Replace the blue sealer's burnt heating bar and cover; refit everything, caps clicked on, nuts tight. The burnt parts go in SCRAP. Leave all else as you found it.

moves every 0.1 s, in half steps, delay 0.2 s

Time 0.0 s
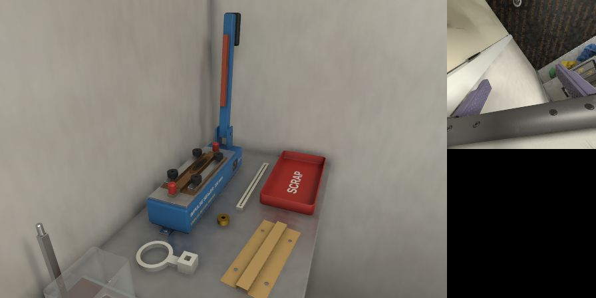C525 R691511365499600499429499430110e770489345

hold
B502501500
B507505500
B514511500
B522517500
B529523500
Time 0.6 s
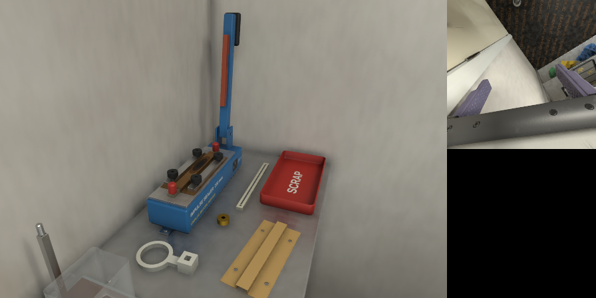C525 R688511365499600499429499430110e767489346

B535528500
B541532501
B546536501
B551539501
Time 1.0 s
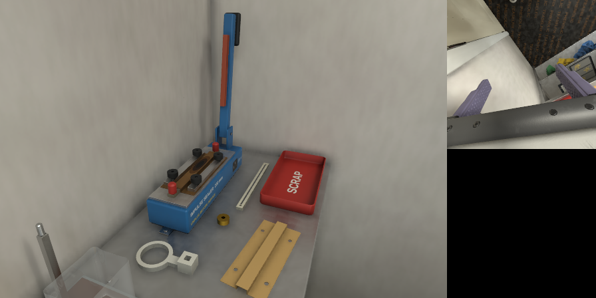C525 R671511367499600499429499430110e750489348

B554542500
B557544500
B559545500
B560546501
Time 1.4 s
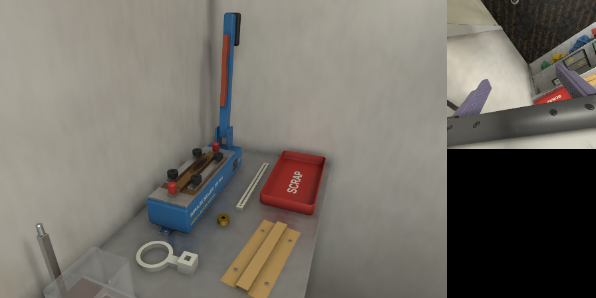C525 R644511371499600499429499430110e723489351

B559546501
B557545500
B555543500
B553541500
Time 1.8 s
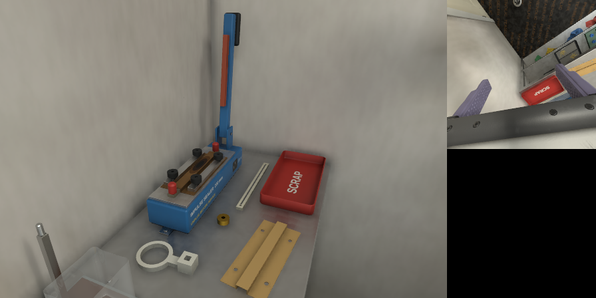C525 R613511375499600499429499429110e693489355

B549538501
B544534501
B538529501
B532525500
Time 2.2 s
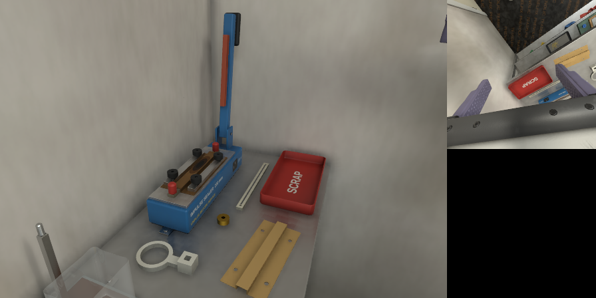C525 R587511378499600499429499429110e667489358

B526520500
B519514500
B511508500
hold
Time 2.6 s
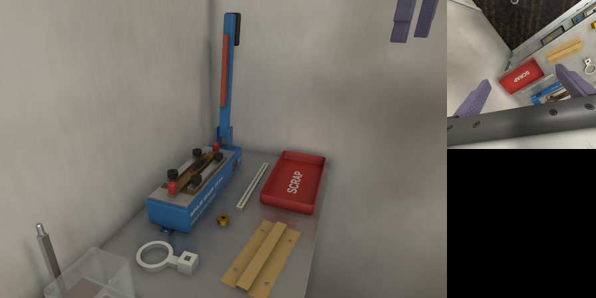C525 R573511379500600499429499429110e653489360

hold
hold
hold
hold
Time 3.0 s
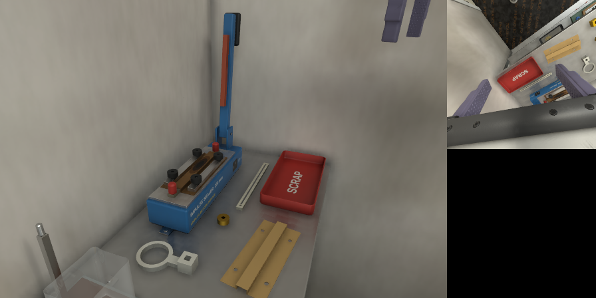C525 R573511380499600499429499429110e652489360

R482504503502522499460
R460510506502548499460e474474511
R433516509502578499460e450484541
R415518512500598500460e432504566
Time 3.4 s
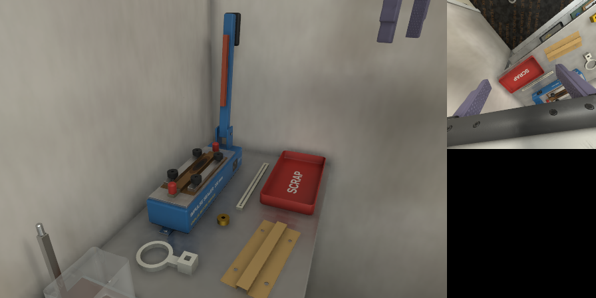C525 R569511380500600500419500441103e650486361

R404520514501612502460e423500565
R402522514501618502460e419494556
R401522512501620502500e418488547
R401522512501620502500e418478534
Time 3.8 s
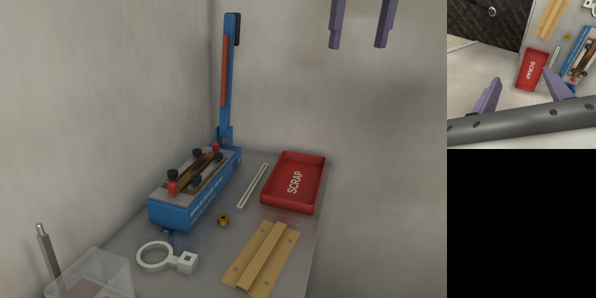C525 R551516383500600500401501510061e635485373

R400522515502620503500e417482532
R402522514502620503500e415492532
R400522515502620503500e409510538
R399524513501620502500e406506530
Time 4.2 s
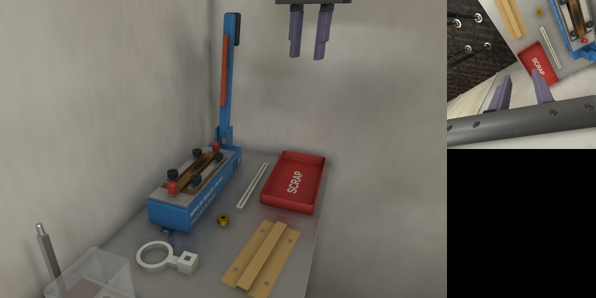C525 R531520386500600500441501580035e618482380

R399522513501620502500e405510526
R402520514501620502500e407506518
R400522515502618503500e407514515
R400522515502618503500e407510508
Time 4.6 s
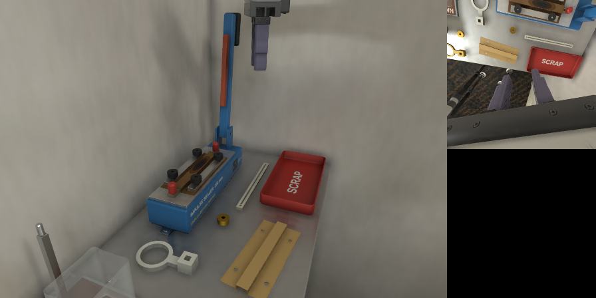C525 R511525388501600499519500598035e598484386

R402526514501620504500e407520508
R406532513500620503500e411514500
R422554512501620502500e429512497
R441574510501620502500e449530505
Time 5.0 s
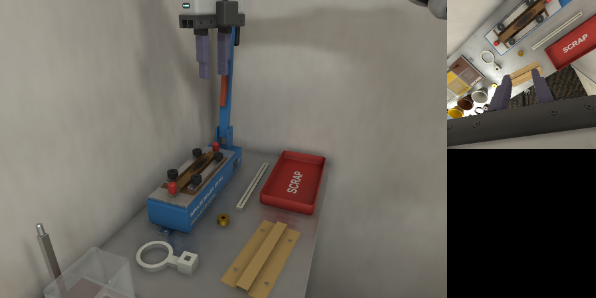C525 R491530391500600499585500552035e580487387

R467590506501620502500e475542513
R486600505500620503500e495538513
R498602504501620502500e504524509
R501602502501618502500e503520508
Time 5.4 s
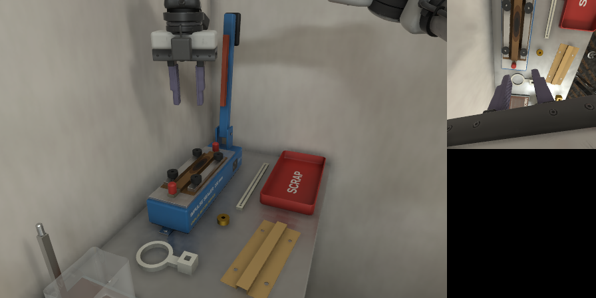C525 R483547392500600500596500472035e572493388

R500598500501616502500e500522507
R500592500500606503500
R501574502500580503500
R501554502500548500500
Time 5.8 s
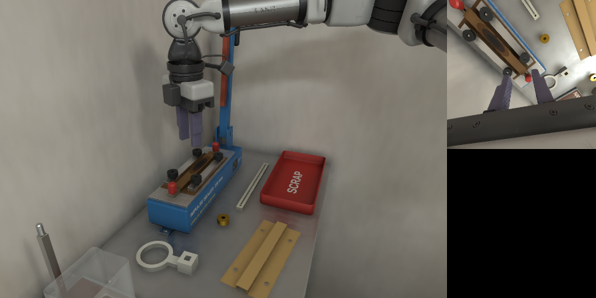C525 R483567392500600500547500412035e572498390

R500528500500522500500
hold
hold
hold
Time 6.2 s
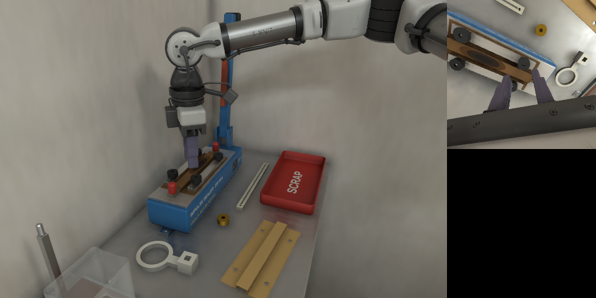C525 R483575392500600500527500404035e572500390

hold
R503516498500496500500
R505534497499492498500
R508548497499488498500
R505548497498488501500
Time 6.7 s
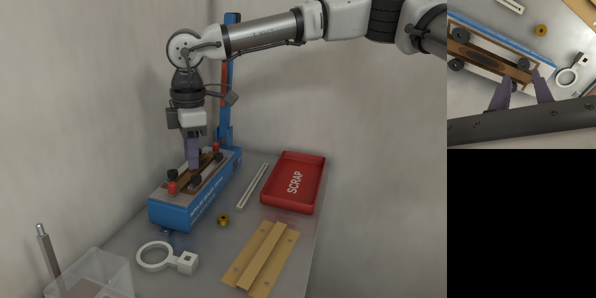C525 R484578392500600500529500404035e572501391

R506540498500490500500
R506528498500494500500
R502514499500496500500
hold
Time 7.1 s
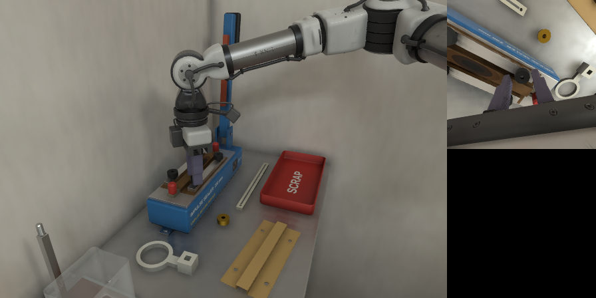C525 R485586392500600500536499407035e572505392

hold
R500498500500500500480
hold
hold
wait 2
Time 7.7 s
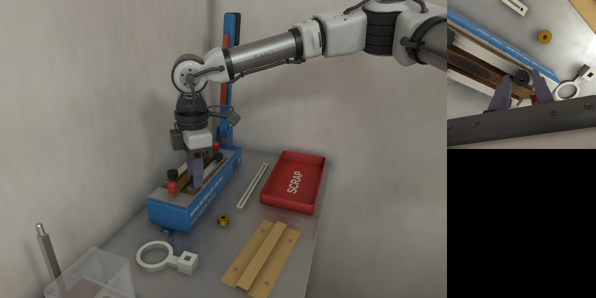C525 R485586391500600499536499407028e572505392

hold
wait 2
R498500501500452500500
R498500501500404500500
R498500501500376500500
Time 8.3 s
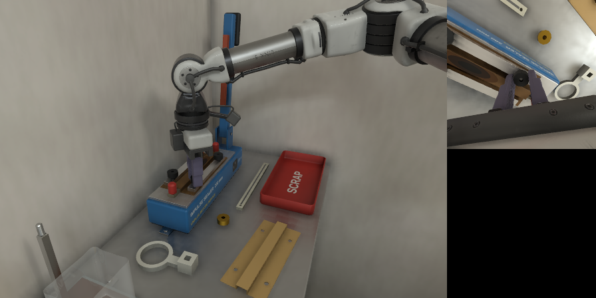C525 R485586391500600499545499411024e572506392

R498500501500374500500
R500500503500372500500
R498500504500372500500
R497500502500372500500
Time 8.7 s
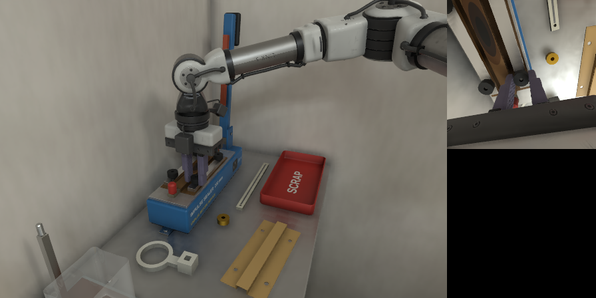C525 R485586391500600499597500476024e573509393

R495500503500374500500
R495500503500374500500
R495500503500374500500
R495500503501372502500
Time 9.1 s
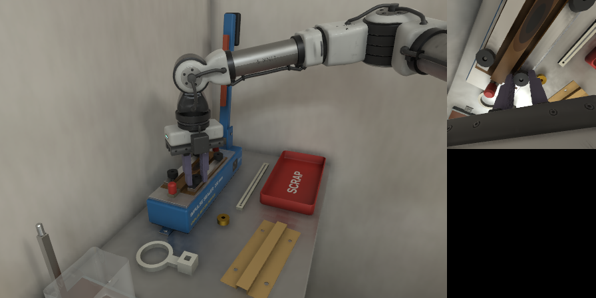C525 R485586391501600499581500559024e574512393

R494500502501372502500
R494500502501372502500
R493500500498372501500
R493500500498372501500
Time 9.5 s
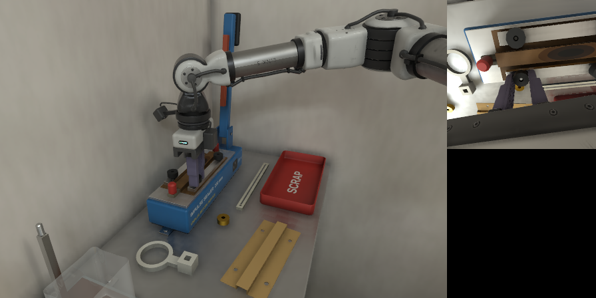C525 R486586391501600499507501600024e574514394

R493500500498374501500
R494500499498374501500
R493500497498372501500
R493500497498372501500
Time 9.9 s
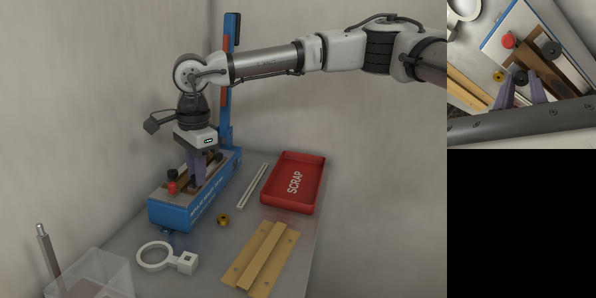C525 R485586392501600500428501570024e574515394

R495500496497372500500
R495500496497372500500
R495500496499372498500
R498500497499372498500
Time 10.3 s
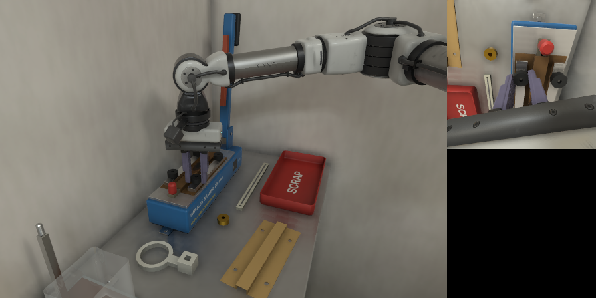C525 R485586392500600500401500489024e574517394

R498500497499372498500
R498500497499374498500
R498500497499380498510
R499500498499416498500
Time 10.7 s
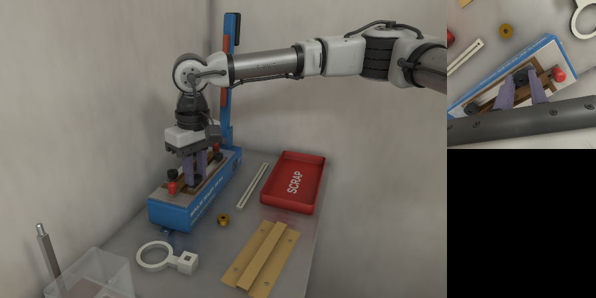C525 R485586392500600499444500417024e574518394

R499500498500464500500
R499500498500534500500
R500500500500590500500
R500500500500620500500e500500500
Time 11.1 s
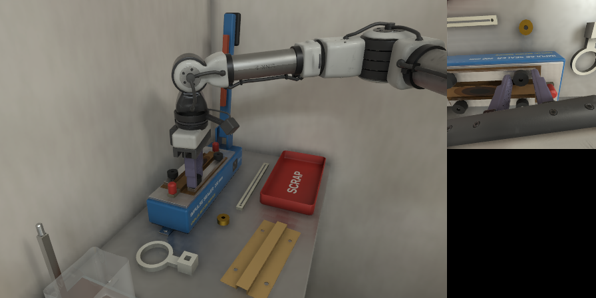C525 R485586391500600499470499405034e574518394

R500500500500624500500
R500500500500624500500
R500500500500626500500
R500500500500626500500
